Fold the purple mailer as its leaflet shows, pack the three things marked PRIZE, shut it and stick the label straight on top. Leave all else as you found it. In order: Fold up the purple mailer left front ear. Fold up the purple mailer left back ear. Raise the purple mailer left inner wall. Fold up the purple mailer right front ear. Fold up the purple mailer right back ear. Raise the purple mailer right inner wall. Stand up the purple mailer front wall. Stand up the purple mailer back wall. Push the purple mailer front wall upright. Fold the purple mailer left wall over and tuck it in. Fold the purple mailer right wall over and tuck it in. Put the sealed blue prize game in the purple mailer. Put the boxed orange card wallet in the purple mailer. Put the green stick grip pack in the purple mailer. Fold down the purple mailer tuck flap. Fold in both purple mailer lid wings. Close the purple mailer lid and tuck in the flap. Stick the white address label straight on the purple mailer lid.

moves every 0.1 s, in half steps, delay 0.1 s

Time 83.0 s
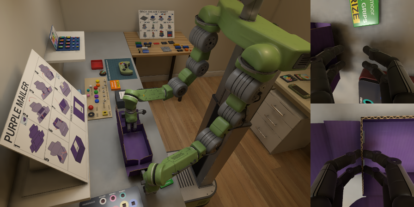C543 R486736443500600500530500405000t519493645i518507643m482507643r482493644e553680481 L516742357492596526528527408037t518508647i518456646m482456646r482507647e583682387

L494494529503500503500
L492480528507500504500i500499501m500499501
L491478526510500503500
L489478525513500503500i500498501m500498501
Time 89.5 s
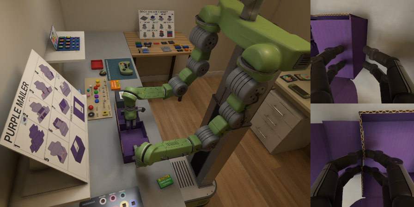C543 R485736448500600500528500404000t519498643i518511644m482506642r482492644e553680483 L503730388487589544525546415036t518508647i518456646m482455646r482507647e581683391

L499500510497500500500
Li500499500
Li500502500
L500502500498500499500
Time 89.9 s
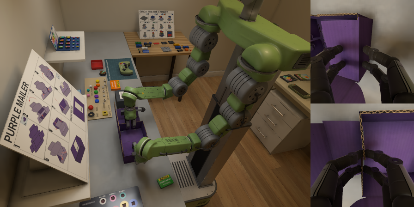C543 R485736448500600500528500404000t519498643i518511644m482506642r482492644e553680483 L502730392487590542525544414039t518508647i518453647m482456647r482507647e582683392

L499502504488500495500i500502500m500501500
L499500510475500492500m500501499
L499500510469500490500
L499502510468500491500i500501499
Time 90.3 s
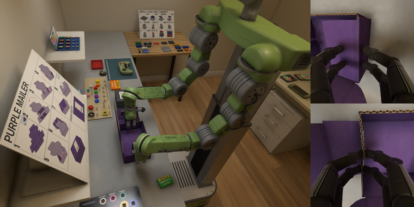C543 R485736448500600500528500404000t519498643i518511644m482506642r482492644e553680483 L502731392490594534526535410037t518508647i518455647m482456647r482507647e581683393

L498506509468500491500i500501499m500499500
L499510507469500490500i500501499
L498514506469500490500m500499501
L499518504468500491500i500500501m500499501
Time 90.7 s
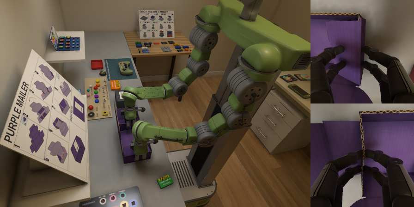C543 R485736448500600500528500404000t519498643i518511644m482506642r482492644e553680483 L502732393497599510528511405036t518508647i518456646m482456646r482508647e579682396

L499518504466500490500i500499502m500499502
L500518506466500490500m500500502
L502518504468500491500i500500502m500502501
L500518503469500490500i500502502m500504500
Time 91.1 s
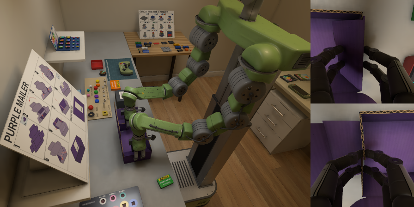C543 R485736448500600500528500404000t519498643i518511645m482506642r482492643e553680483 L501735393504599486528486405038t518508647i518455647m482454648r482508647e576681399

L500518503469500490500i500503501m500505499
L500516503470500493500
L502510501478500495500
hold
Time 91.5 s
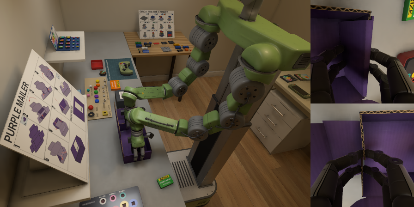C543 R485736448500600500528500404000t519498643i518511645m482506643r482492643e553680483 L501739394510593464526462411036t518508647i518456648m482458647r482508647e571680403

hold
hold
Lt500483489i500499498m500499500r500491495
Li500516499m500512500
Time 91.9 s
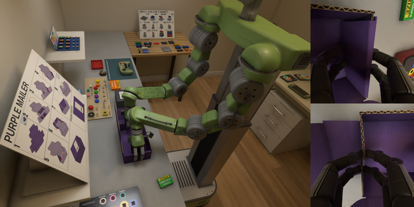C543 R485736448500600500528500404000t519498643i518511645m482506643r482492643e553680483 L502739394511591460526459413036t518508647i518456648m482458647r482508647e570680404

Lt500482488r500491495
Lt500477483r500489494
Lt500476481i500514499r500487492
Lm500512500r500488493
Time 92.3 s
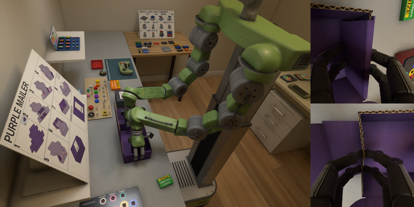C543 R485736448500600500528500404000t519498643i518511644m482506643r482492643e553680483 L502739393511591461525460412029t518502643i518458648m482459647r482503644e571680403

Lt500479483i500515499
Lt500482485m500512500r500493496
hold
hold
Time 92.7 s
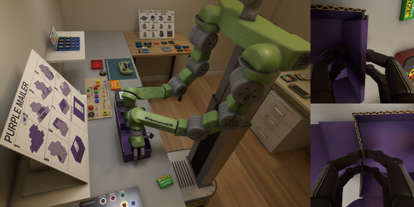C543 R485736448500600500528500404000t518498643i518511645m482506643r482492644e553680483 L502739393510592461525460412019t519495638i518461648m482462647r482496640e571680403

Lt500496498i500509499m500508499r500498497
Lt500495499i500513499m500511500r500500497
Lt499495500r500501498
Lt499492499m500510500r500499497
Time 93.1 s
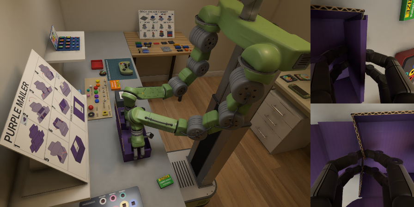C543 R485736448500600500528500404000t518498643i518511645m482506643r482492644e553680483 L502739393511591461525459412016t519496639i518464648m482465647r482497639e571680403

Lt499489496m500510499r500496495
Lt500487493r500495495
Lt500488491i500510499m500510499
hold
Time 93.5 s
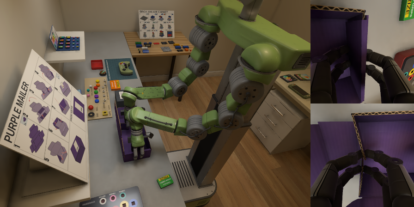C543 R485736448500600500528500404000t518498643i518511645m482506643r482492644e553680483 L502739393511591460525459412011t518494642i518467648m482467648r482498637e570680403

hold
hold
R506504492 L503498490
R510502482 L508498475
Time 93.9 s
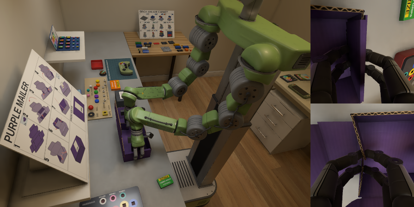C543 R485736448500600500528500404000t518498643i518511645m482506643r482492644e553680483 L502739393511591461525459412010t518494641i518468648m482468649r482497636e571680403

R511502475 L511498468
R512504473 L514500465
R512506471 L512500463
R510508472 L511500468
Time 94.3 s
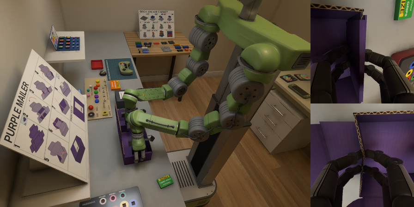C543 R486736443500600501528500404000t518498643i518511645m482506643r482492644e553680481 L503739387511591461525460412010t518493640i518467648m482468649r482497636e573681401

R509508484 L507500482r500497497
hold
L501500498
hold
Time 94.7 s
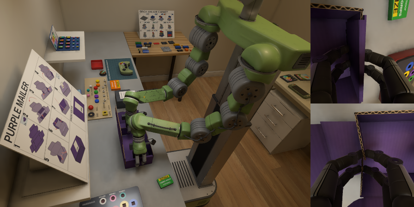C543 R487736439500600500528500404000t518498643i518511645m482506643r482492644e552680480 L505739383511592461525460412010t518493640i518467648m482468649r482496636e575681400

Lt500508504i500490500m500490500r500507505
Lt500515508i500485500m500485500r500511506
Lt500521510i500484500m500484500r500513507
Lt500509504i500489499m500489499r500506504
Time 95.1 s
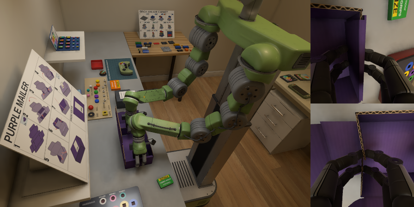C543 R487736439500600500528500404000t518498643i518511645m482506643r482492644e552680480 L505739383511591461525459412024t518500644i518460649m482460649r482502639e575681400

Lt500500499i500499499m500499499r500500503
Li500503498m500503498r500498502
Li500504499m500504499r500499502
Lm500502499r500501502
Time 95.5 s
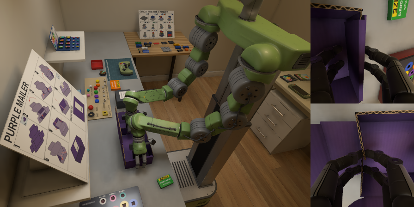C543 R487736439500600500528500404000t518498643i518511645m482506643r482492644e552680480 L505739383511591460526459413039t518508647i518453647m482453648r482507644e575681400

Lt501500500i500501500r500501502
hold
Lt500501500
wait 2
L499488504515500504500
L499476507529500509500
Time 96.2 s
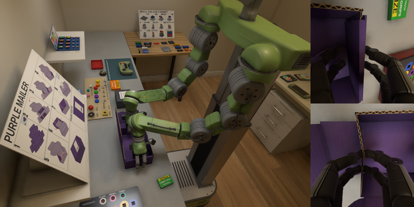C543 R487736439500600500528500404000t518498643i518511645m482506643r482492644e552680480 L505739383511592462526460412037t518508647i518455647m482455647r482508647e575681400

L500464503534498510500
L503458497532498509500
L503454490532500509500
L506454484529500509500
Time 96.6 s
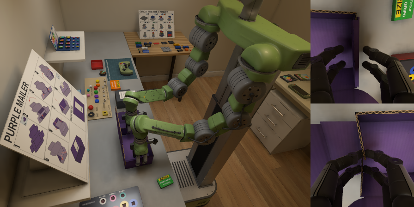C543 R487736439500600500528500404000t518498643i518511645m482506643r482492644e552680480 L505731384504599486528485405037t518508647i518455647m482455647r482508647e578680397

L510460469520500507500
L514470459513500503500
L510484472
hold
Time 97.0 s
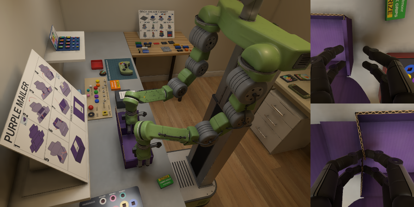C543 R487736439500600500528500404000t518498643i518511645m482506643r482492644e552680480 L506724377500600500528500404037t518508647i518455647m482455647r482508647e580679394

hold
hold
L502510501
L502518501
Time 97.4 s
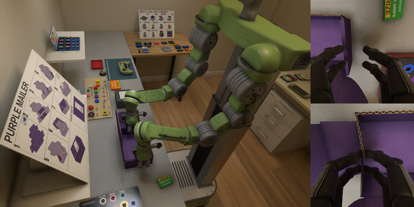C543 R487736439500600500528500404000t518498643i518511645m482506643r482492644e552680480 L506724377500600500528500404037t518508647i518455647m482455647r482508647e580678394

L502522501
L502524501
L502524501
L503532500
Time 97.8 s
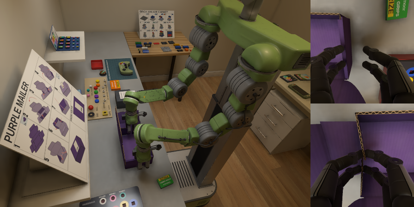C543 R487736439500600500528500404000t518498643i518511645m482506643r482492644e552680480 L506727377499600501528501404037t518508647i518455646m482456646r482508647e580680394

R502508501 L504530498
Lm500499502
L505522497i500501503m500500503
L505516497i500503503m500502503
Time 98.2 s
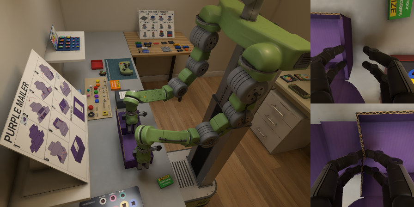C543 R488736439500600500528500404000t518498643i518511645m482506643r482492644e552680480 L506728377498600503528503404036t518508647i518456645m482456646r482508647e580680393

L504516498i500504503
hold
hold
hold
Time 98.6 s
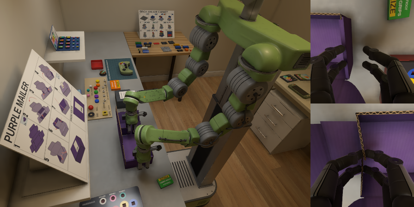C543 R488736439500600500528500404000t518498643i518511645m482506643r482492644e552680480 L506727377498600503528503404035t518508647i518457647m482458647r482508647e580680393

Rt500492504i500507500m500508500r500501500
Rt500488505i500509500m500509501
Rt500484506m500509501
Rt500495502i500510501m500510501r500499500
Rt500504498i500512501m500511501
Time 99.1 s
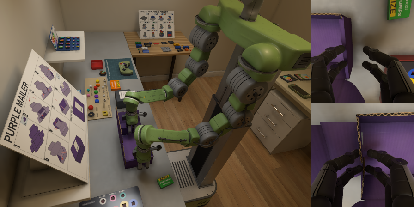C543 R488737440501600501528500404016t518487648i518518645m482514643r482493644e552680480 L506727377498600503528503404035t518508647i518458647m482458647r482508647e580680393

Rt500508497i500512501m500511501
Rt500506497i500512500m500512501
Rt500504499i500511500m500512501
Ri500511499m500512500
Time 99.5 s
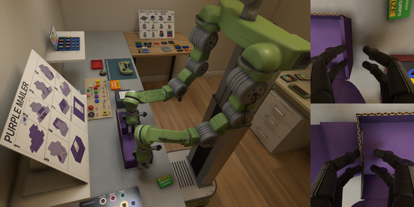C543 R488737440501600501528500404024t518491646i518532646m482527645r482492644e552680480 L506727377499600503528503404035t518508647i518458647m482458647r482508647e580680393

Ri500509499m500511499r500501500
Rm500509499
hold
hold
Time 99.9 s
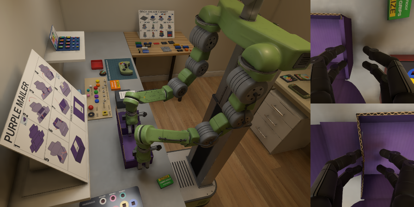C543 R488737440501600501528500404034t518493646i518543645m482540644r482492644e552680480 L506727377499600503528503404035t518508647i518458647m482458647r482508647e580680393

hold
R501500498
R501498498
R501498498
hold
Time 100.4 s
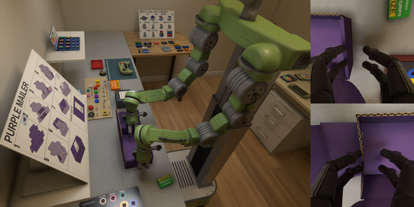C543 R488737440501600501528500404035t518493646i518544645m482543644r482492644e552680480 L506727377499600503528503404035t518508647i518458647m482458647r482508647e580680393

hold
R496472507497500500500
R494444516494500498500
R491432529493500496500t500499500i500500501m500501501r500500501
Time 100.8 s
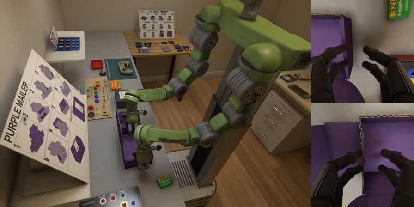C543 R488732441500600499528499404034t518493646i518544645m482543644r482493644e553680480 L506727377499600503528503404035t518508647i518457647m482458647r482508647e580680393

R487434544490500497500m500501502r500500502 L505520497493498496500
R481444563488500495500t500499501m500501502
R478458579488500495500i500500501
R477472590488500495500r500500501
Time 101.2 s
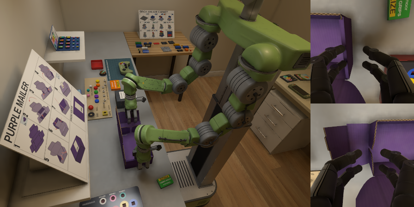C543 R485719452503599490528490405036t518492646i518544646m482544646r482492646e552677484 L506727377499600502528503404035t518508647i518457647m482458647r482508647e580680393

R476488594491500495500
R472508592491500495500
R469528584488500495500
R472554568488500495500
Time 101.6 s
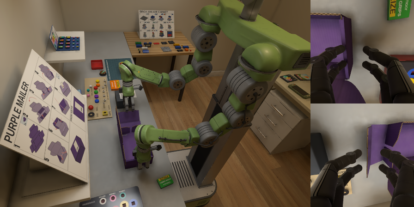C543 R480718472506598481528480406036t518492647i518544646m482544646r482492647e550675490 L506727377498600502528503404035t518508647i518457647m482458647r482508647e580680393

R480572549490500497500
R490576521493500499500
R500566497
R502538491 L504520495
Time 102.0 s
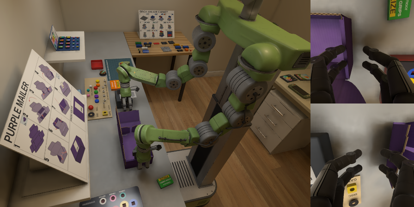C543 R476733481509596473527472408036t518492647i518544646m482544646r482492647e547678495 L506727377499600502528503404034t518508647i518458647m482458647r482508647e580680393

R501512493
hold
hold
R503522481
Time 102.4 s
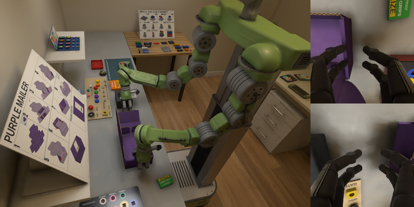C543 R476736480508596474527473408036t518492647i518544646m482544646r482492647e548679494 L506727377499600502528503404034t518508647i518458647m482458647r482508647e580680393

R507542464
R511534459
R511514459
R509494468497500500500
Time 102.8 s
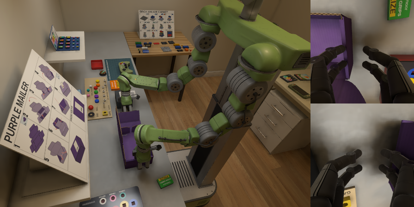C543 R478742473508596474527473408036t518492647i518544646m482544646r482492647e549681493 L506727377499600502528503404034t518508647i518458647m482458647r482508647e580680393

R507480477496500499500m500500501
R505474481496500499500m500501501
R504474480496500499500
R505480475490500497500i500501501m500502500
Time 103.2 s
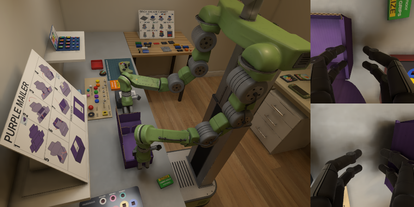C543 R480738468508595471527470409036t518492647i518544646m482544647r482492647e551681492 L506727377499600502528503404034t518508647i518458647m482458647r482508647e580680393

R506484474485500496500
R508488472484500494500i500502501m500502499
R509490471484500494500
R507492470484500494500i500502500m500502499
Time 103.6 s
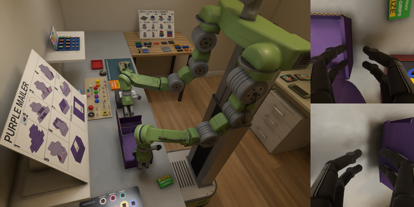C543 R481734463511592461526460412036t518492647i518544647m482544647r482492647e551681492 L506727377499600502528503404034t518508647i518458647m482458647r482508647e580680393

R507494470485500496500i500502499m500502499
R505496481i500503498
R501500493497500497500i500504498m500502500
Rm500502501
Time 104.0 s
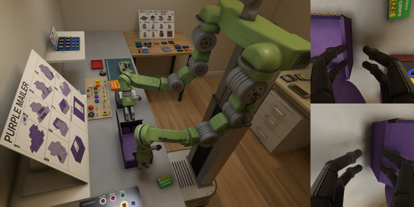C543 R483733458513588454525452416036t518492647i518544646m482544646r482492647e551681492 L506727377499600502528503404034t518508647i518458647m482458647r482508647e580680393

R500500497500500500500i500504500m500502502
Ri500502501m500501502
R500502497i500499502m500501502
Ri500496502m500500501
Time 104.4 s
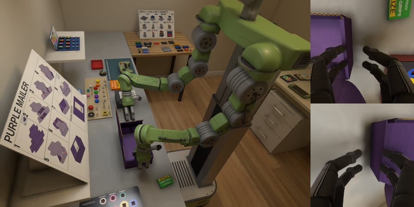C543 R483733458514587453525451416039t518492647i518547646m482545647r482492647e550681492 L506727377499600502528503404034t518508647i518458647m482458647r482508647e580680393

Ri500493502
R503502487i500496501m500499499
R509498474498500499500i500500499m500500498
R510498466m500502497
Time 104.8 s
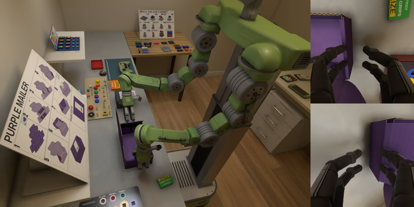C543 R483732456514587453525451416034t518492647i518542648m482543647r482492647e551681492 L506727377499600502528503404034t518508647i518458647m482458647r482508647e580680393

R510498464i500504498m500504497
R510496466503500500500i500507499m500505499
R510494466504500501500i500510499m500502501
R511496462509500502500i500515500m500501502
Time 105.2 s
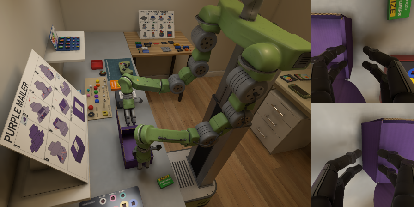C543 R485731450514587453524451416030t518492647i518538645m482544644r482492647e552682490 L506727378499600502528502404034t518508647i518459647m482459647r482508647e580680393

R512498461510500503500m500499503
R508500472i500510500m500499502
R502502488504500501500i500498501m500499502
Ri500493501
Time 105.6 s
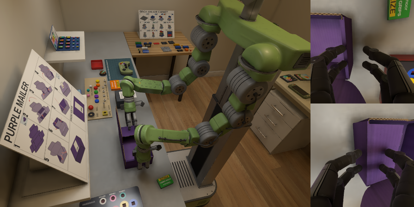C543 R487731444512590458525456414045t518492647i518553645m482545647r482492647e553682489 L506727377499600502528503404034t518508647i518458647m482458647r482508647e580680393

Ri500492501
Rm500499500
R500502494510500503500i500497500m500498498
R501500490523500507500m500500498 L505520497
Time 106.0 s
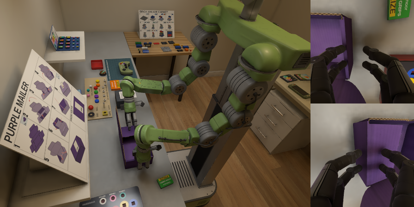C543 R487731444512590459526457413037t518492647i518546647m482545648r482492647e553682488 L506727377499600502528503404034t518508647i518458647m482458647r482508647e580680393

R501502490532502509500m500500498
R502504491534502510500m500501498
R502508491532500509500m500501500
R501512493532500509500i500499501m500500501
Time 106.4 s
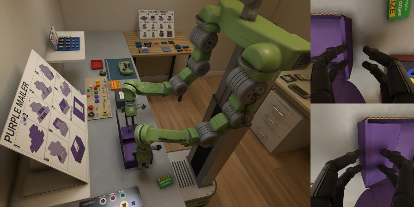C543 R487731443506598480527480406036t518492647i518544646m482544645r482492647e554681485 L506727377499600502528503404034t518508647i518458647m482458648r482508647e580680393

R501514493532500509500
R501516493532500509500
R501520496531500510500i500498501m500499502
R501520496532500511500
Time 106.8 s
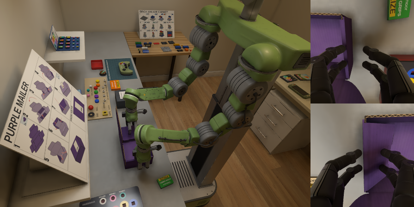C543 R487734442499600504527504404036t518492647i518545647m482545646r482492647e552679480 L506727377499600502528503404034t518508647i518458647m482458648r482508647e580680393

R501520496534500510500m500499502 L504510495
R500518497532500509500m500498501 L503498497
R500516497532500509500i500498499m500497500 L503486497494502498500i500498498m500498498
R503516497531500510500i500499499m500497499 L501478498i500495497m500496497
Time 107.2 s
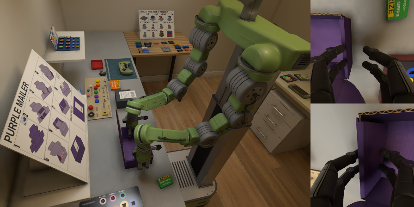C543 R487738442493596528526529408036t518492647i518544647m482545648r482492647e551679475 L506727377500600501528501404035t518508647i518458648m482457648r482508647e580680394

R506508500520498507500 L502480501i500496497m500497498
Ri500502500m500501499 Li500499500m500499500
R502500504502500501500t500500499i500503500m500503499
Ri500503501m500504499 Lm500501501
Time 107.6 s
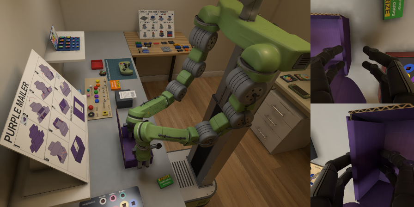C543 R487739442489591539526541412036t518492647i518544646m482544647r482492647e550677470 L506724376500600500527500404038t518508647i518454646m482455646r482508647e580679394

Rt500506496r500506496
Rt500517489i500493500m500493500r500510494
Rt500522486i500486500m500489501r500513494
Rt500523483m500484499r500514493
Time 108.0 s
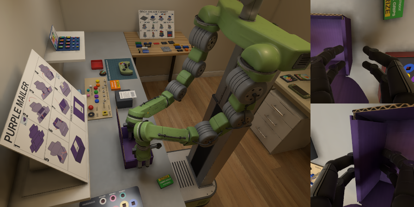C543 R487739442489591540526541412032t518499642i518547647m482546646r482497643e550677470 L506724377500600500528500404037t518508647i518455646m482455647r482508647e580679394

Rt500523483r500513492
Rt501522482r500513492
Rt501520484i500486500m500487499r500510493
Rt500514489r500505495
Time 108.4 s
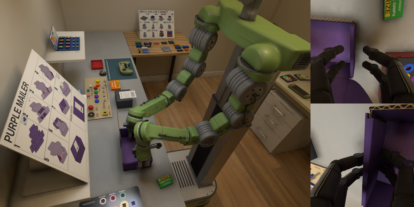C543 R487739442489591539526540412013t519514633i518543647m482539646r482510636e550678470 L506724377500600499528500404037t518508647i518455646m482455647r482508647e580679394

Rt499505498r500498499
Rt498498503m500492500r500493500
R502500501
Rt500489503m500492500r500499498
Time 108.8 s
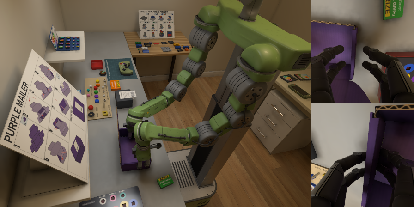C543 R487739442489591539526541412013t518512636i518541647m482537646r482507635e550678470 L506724376500600500528500404037t518508647i518455646m482455647r482508647e580679394

Rt501489503m500492499r500503496
Rt501489503m500491499r500506495
Rt500498499i500496500m500491498r500509493
Rt500506495m500490498r500511492
